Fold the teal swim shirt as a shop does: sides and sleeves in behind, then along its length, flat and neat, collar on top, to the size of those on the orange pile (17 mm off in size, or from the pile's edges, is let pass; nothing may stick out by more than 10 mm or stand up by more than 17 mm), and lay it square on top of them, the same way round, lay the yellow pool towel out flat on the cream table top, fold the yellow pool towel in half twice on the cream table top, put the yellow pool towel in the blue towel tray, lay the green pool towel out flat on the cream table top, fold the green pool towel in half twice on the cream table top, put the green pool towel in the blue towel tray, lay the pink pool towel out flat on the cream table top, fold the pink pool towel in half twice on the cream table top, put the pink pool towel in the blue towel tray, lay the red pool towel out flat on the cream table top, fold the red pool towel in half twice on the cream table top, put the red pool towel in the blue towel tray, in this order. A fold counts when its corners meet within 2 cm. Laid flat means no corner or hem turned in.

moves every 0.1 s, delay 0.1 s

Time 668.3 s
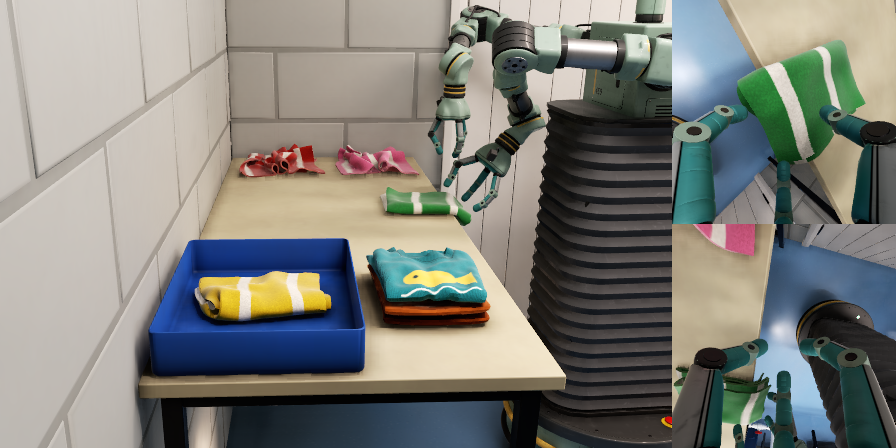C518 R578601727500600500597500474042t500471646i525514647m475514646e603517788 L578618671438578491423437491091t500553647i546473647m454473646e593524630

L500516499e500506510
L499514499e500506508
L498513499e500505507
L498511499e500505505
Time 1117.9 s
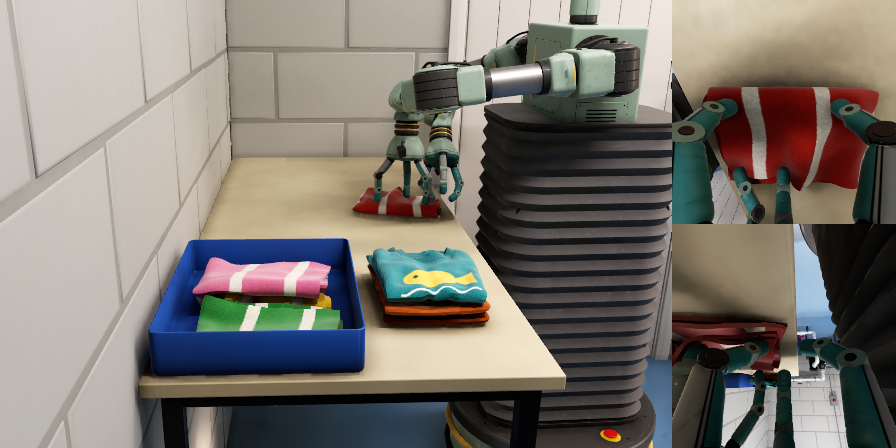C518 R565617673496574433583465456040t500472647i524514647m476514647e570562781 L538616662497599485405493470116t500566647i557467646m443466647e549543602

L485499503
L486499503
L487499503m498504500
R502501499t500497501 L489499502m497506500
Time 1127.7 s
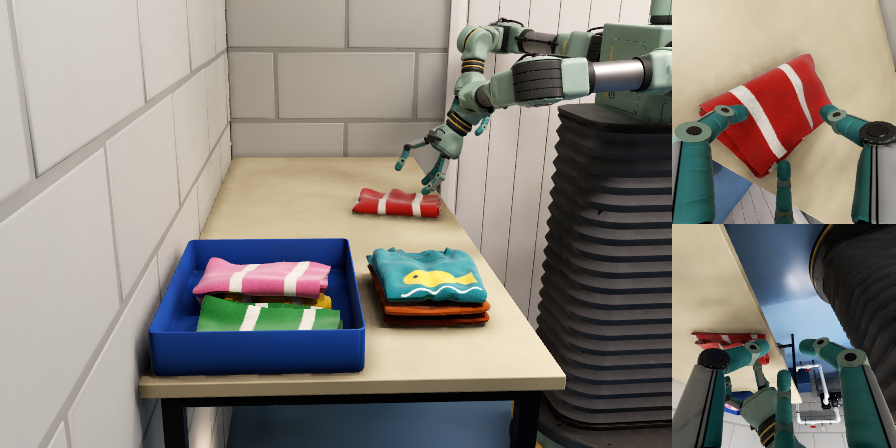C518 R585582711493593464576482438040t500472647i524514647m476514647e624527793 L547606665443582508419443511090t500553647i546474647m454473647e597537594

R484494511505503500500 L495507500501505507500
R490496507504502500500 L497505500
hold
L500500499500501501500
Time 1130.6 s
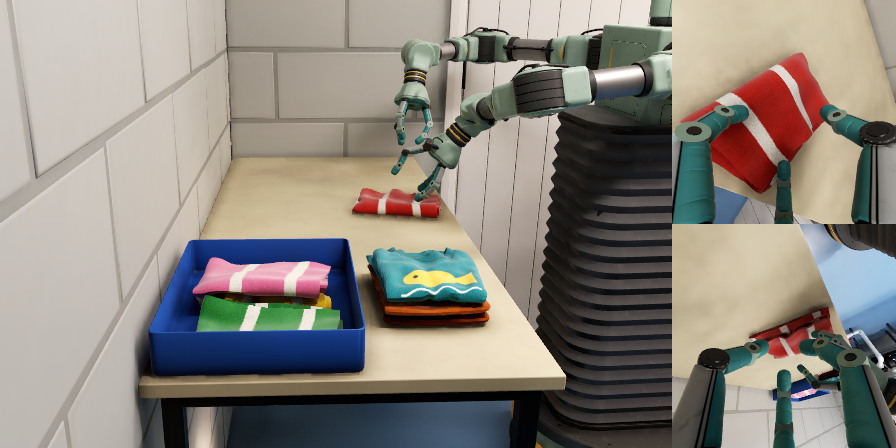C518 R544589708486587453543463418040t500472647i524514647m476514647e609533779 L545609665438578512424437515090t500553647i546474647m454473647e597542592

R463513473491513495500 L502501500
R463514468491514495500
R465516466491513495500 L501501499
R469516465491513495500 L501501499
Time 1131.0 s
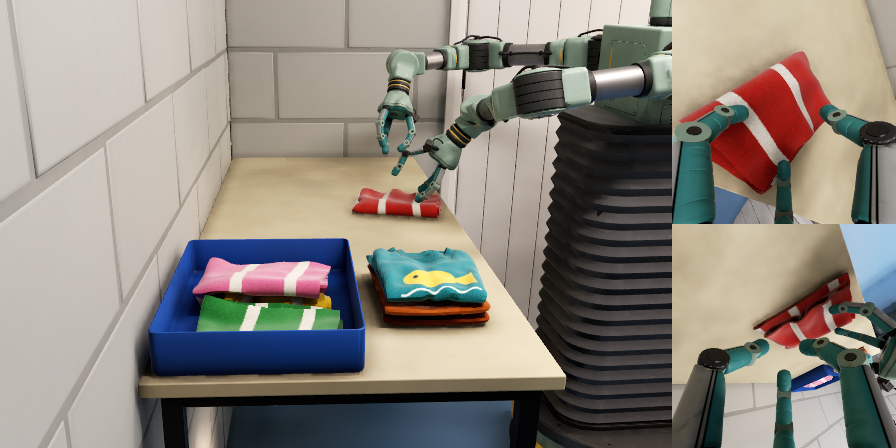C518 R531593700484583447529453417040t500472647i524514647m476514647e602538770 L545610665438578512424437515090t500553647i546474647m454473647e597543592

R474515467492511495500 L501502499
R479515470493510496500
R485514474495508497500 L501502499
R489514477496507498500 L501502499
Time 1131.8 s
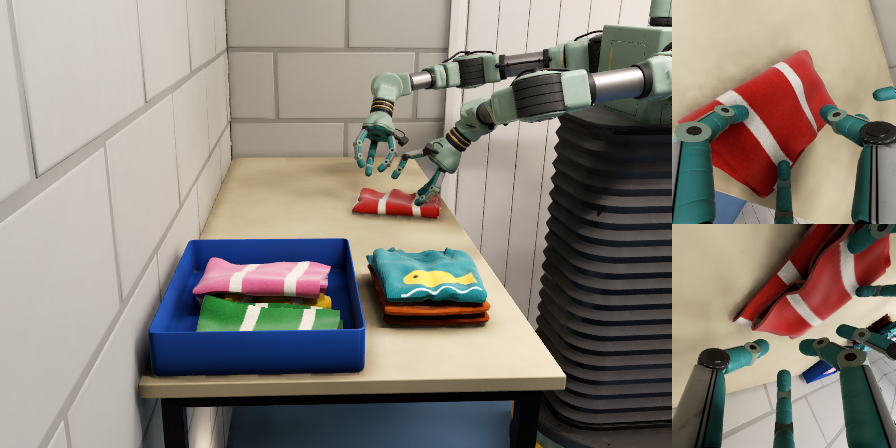C518 R519603684481578440510441420040t500472647i524514647m476514647e593548752 L545612665438578512424437515090t500553647i546474647m454473647e598544593

R499510487498503499500 L501502499
R500509489 L501502499
R501507490 L501502499
R501506491 L501502499
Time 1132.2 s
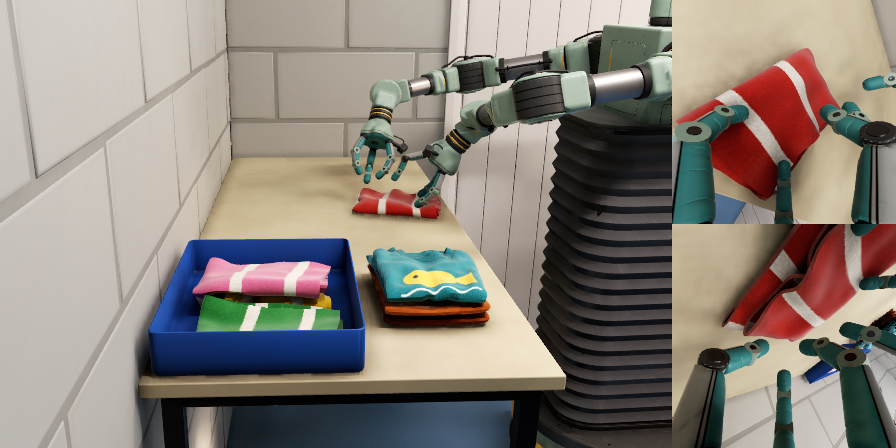C518 R518607680480577439507439421040t500472647i524514647m476514647e593551749 L545613665438578512424437515090t500553647i546474647m454473647e598545593

hold
R501501497
hold
hold
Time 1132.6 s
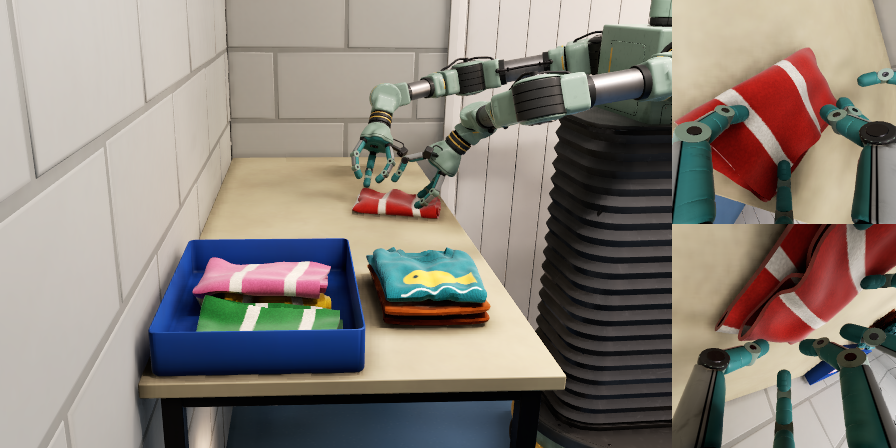C518 R518608678480577439507439421040t500472647i524514647m476514647e592552747 L545614665438578512424437515090t500553647i545474646m454474647e598546593

Li501499500
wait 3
R502498499
R503498499
Li502499501
hold
R502498500
Li501499500
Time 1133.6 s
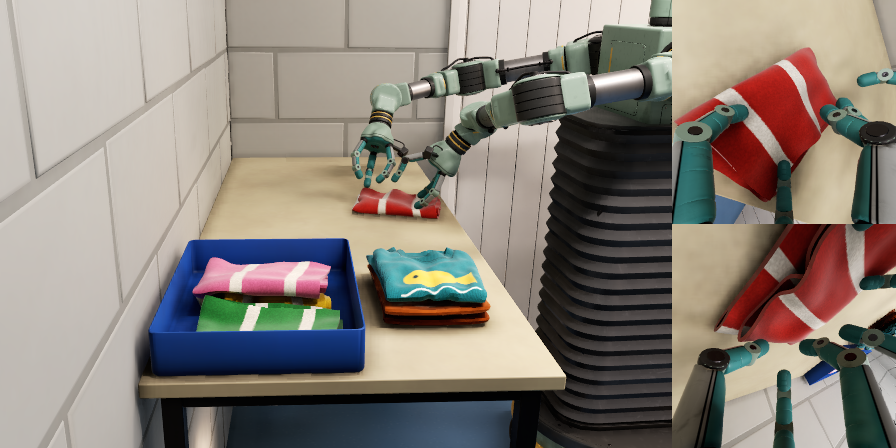C518 R518608678480577439507439421040t500472647i524514647m476514647e592552747 L545614665438578512424437515091t500553647i546474647m454474647e598546593

hold
Li501499499
hold
L501501499
L501504499
L501506499
L501507499
L501506499
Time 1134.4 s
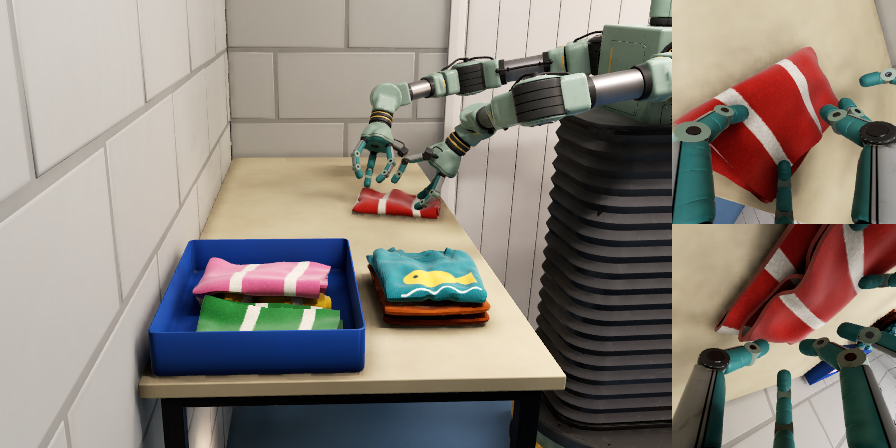C518 R518608678480577439507439421040t500472647i524514647m476514647e592552747 L545615665438578512424437515090t500553647i546474646m454474647e598547593

L501506499m501499500
Lm500498500
L500503499
Li501496501m500496500
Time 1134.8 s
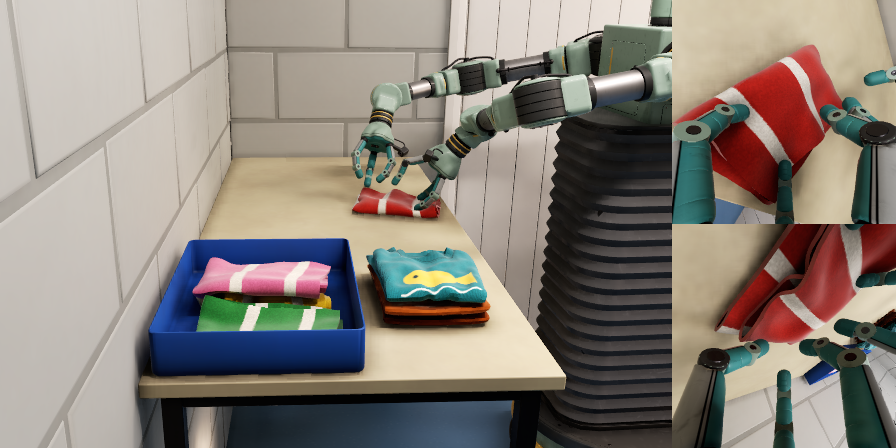C518 R518608678480577439507439421040t500472647i524514647m476514647e592552747 L545616665438578512424437515089t500553647i546475646m454476646e598548593

hold
Li501495501
hold
L501502499501500501500m500496501
Lm500495501
Li501495501
hold
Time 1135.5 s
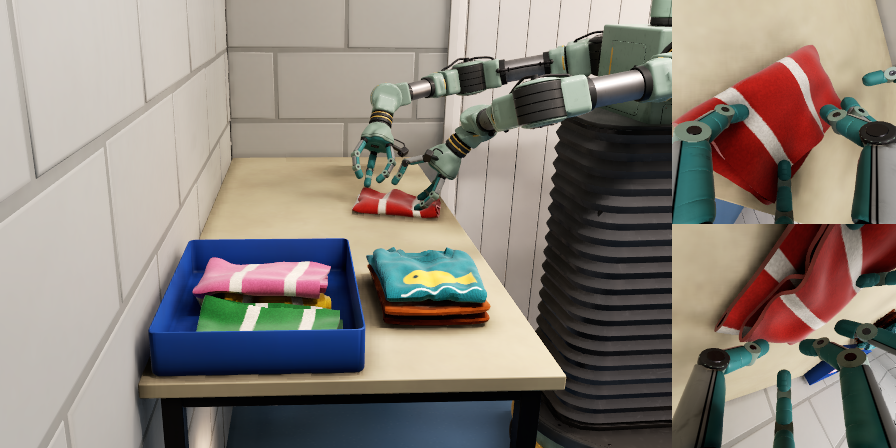C518 R518608678480577439507439421040t500472647i524514647m476514647e592552747 L545615665438578512424437515090t500553647i546474647m455474646e598548593

L501503498500500500500i501495500
R501501498
R502505497 Li500495500m499495500
R502508496
R503509496 L501503499m499495500
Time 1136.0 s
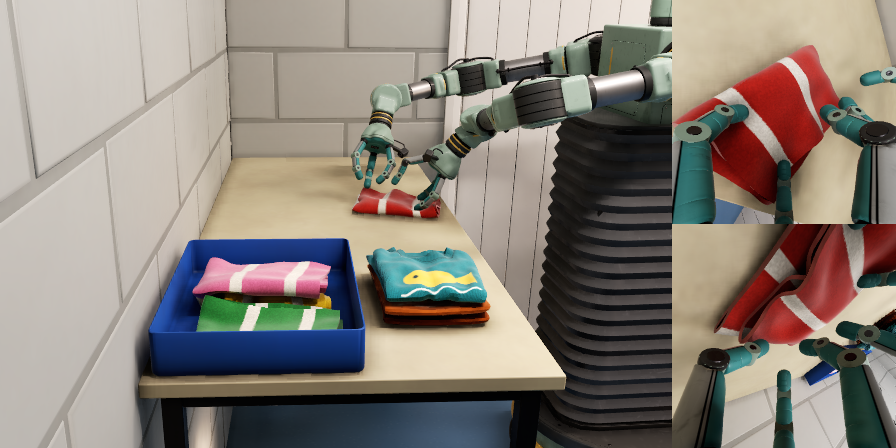C518 R518609678480577439507439421040t500472647i524514647m476514647e592552746 L545615665438578512424437515090t500553647i546474647m455474647e598548593

R502509498 L501503499
R502509499 Li501495500
R500507501
R499505502
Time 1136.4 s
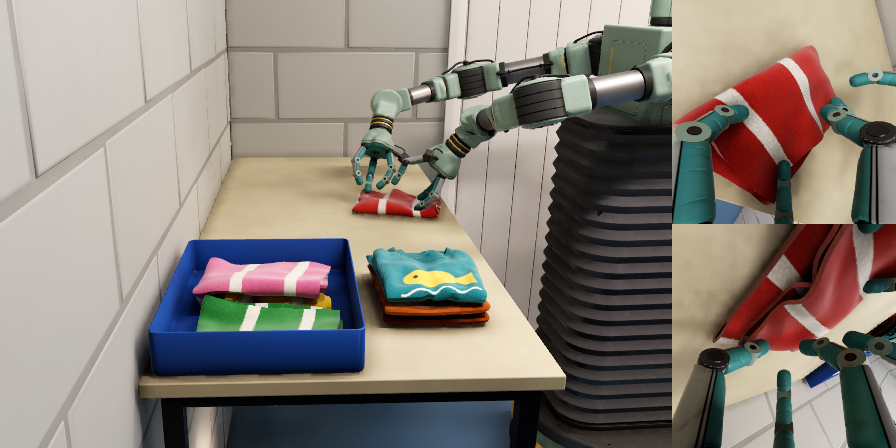C518 R519612677480577439507439421040t500472647i524514647m476514647e592554746 L545615665438578512424437515090t500553647i546474647m454474647e598548593

R498503504 L501502499
R497502505
R496501506 L501503499i501495500m499495500
R496501507t500499499
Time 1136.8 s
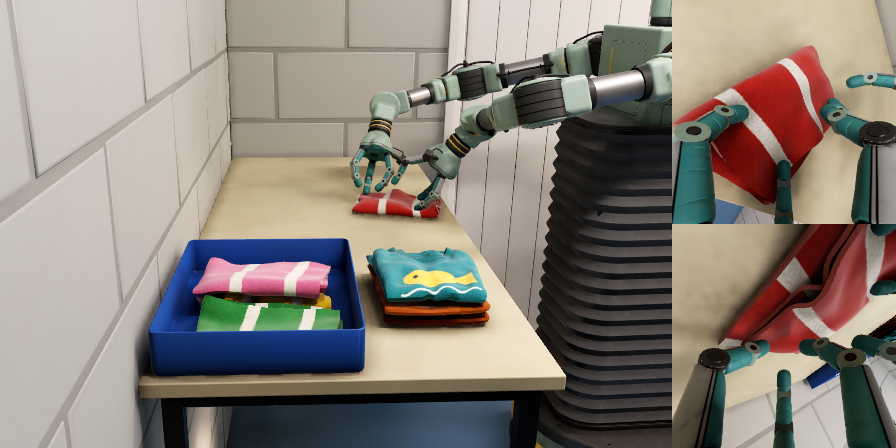C518 R518614678480577439507439421040t500473647i524514647m476514647e592555745 L545615665438578512424437515090t500553647i546474646m454473647e598547593

R496500507
R497499507 L501502499m499496500
R497499506
R497498505t500499501 L501503499
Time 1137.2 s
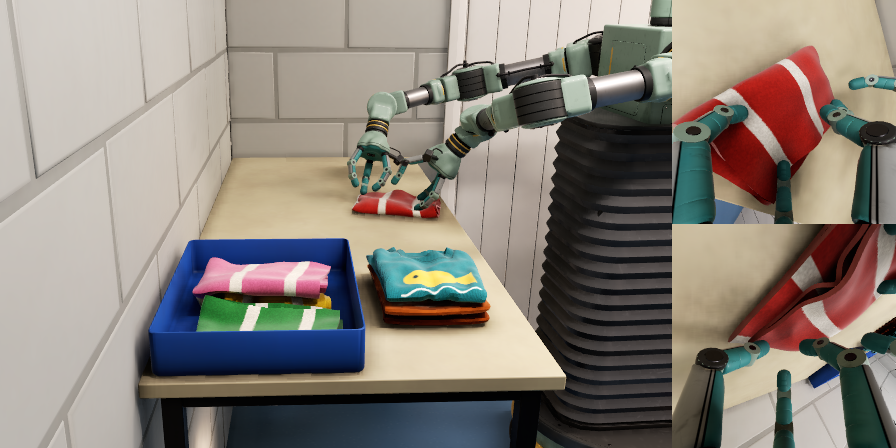C518 R516614681480577439507439421040t500472646i524514647m476514647e592556744 L545615665438578512424437515091t500553647i546473646m454473646e598548593

R497498504
R498498503t500499501
L502502499
R501499501
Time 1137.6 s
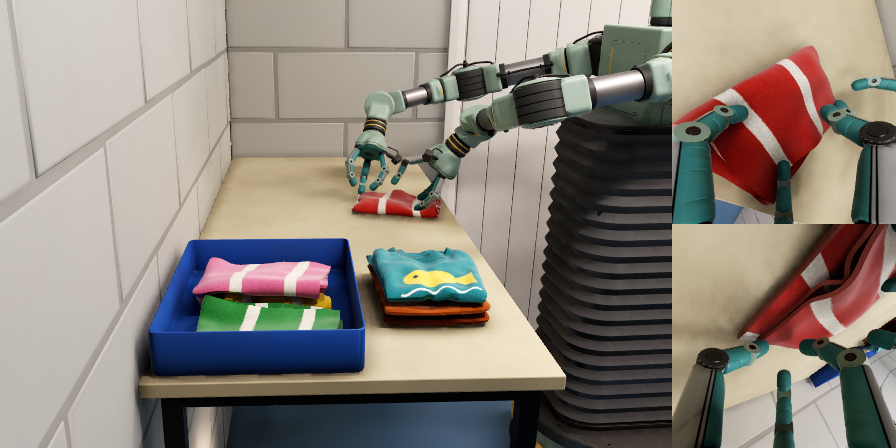C518 R515614682480577439507439421040t500472647i524514647m476514647e592555743 L545615665438578512424437515091t500553647i546473646m454473646e598547593

L502503499i501496501
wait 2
R502494499 L501503499m498496501
R502490498
R504486496
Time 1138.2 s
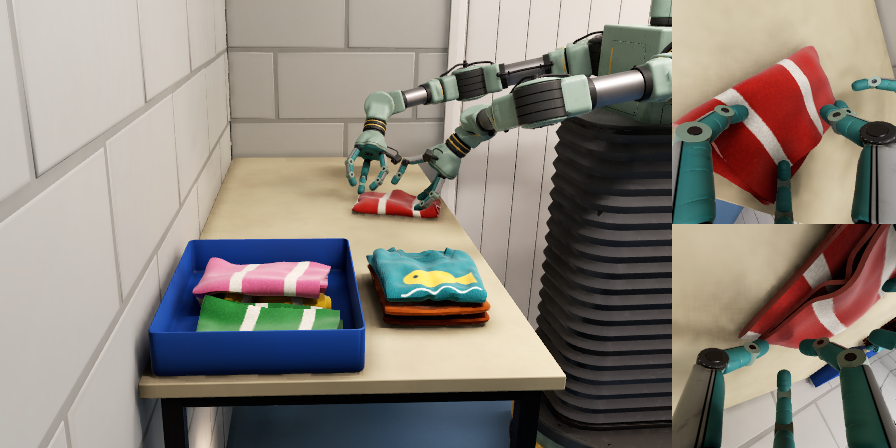C518 R515614683480577439507439421040t500472647i524514647m476514647e592555743 L545615665438577512424437515091t500553647i546473647m454473646e598547593

R506485494
R509487490 L501502499
R512490487 Li501496500
R513496486 Lm498497500
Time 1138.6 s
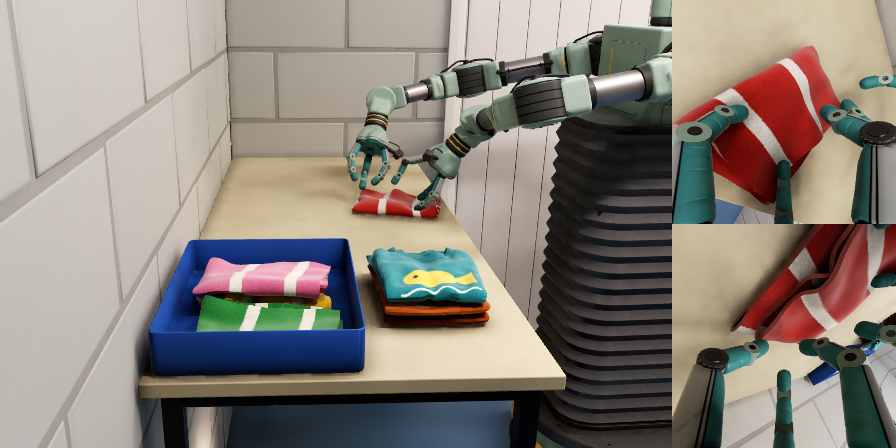C518 R516610681480577439507439421040t500472647i524514647m476514647e592553745 L545615665438578512424437515091t500553647i546473647m454473647e598547593

R513501486 L501503499
R510507489
R507511493500500499500
R504513497
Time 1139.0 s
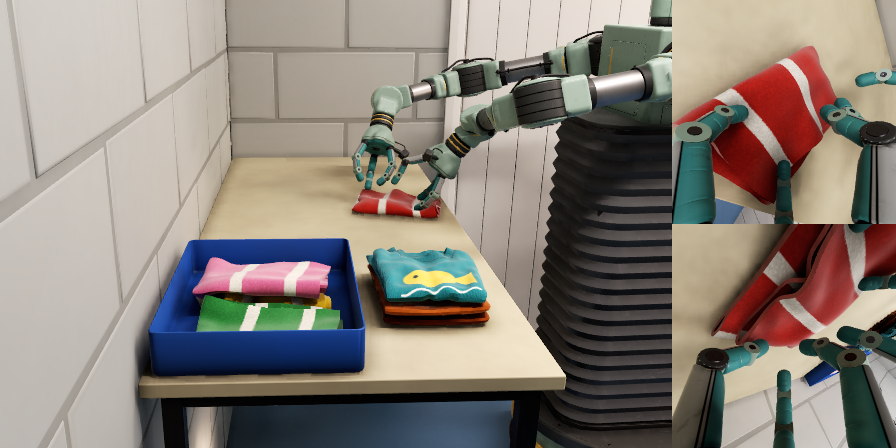C518 R519610677480577439507439421040t500472647i524514647m476514647e592553747 L545615665438578512424437515091t500553647i546473647m454473647e598547593

R502512498
hold
R501503499t500501500
Lm499497500
